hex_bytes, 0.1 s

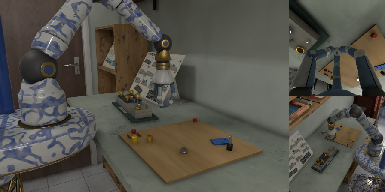R 77 269 943, 1 100 1, 64 0 -77, 16, tips 0 -16 146, 14 8 146, -14 8 146. Base. Camera 351, 0 24 97, 100 1 0

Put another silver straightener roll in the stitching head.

7E26D57D180B80973DFC7800800800800800800800800800800800800
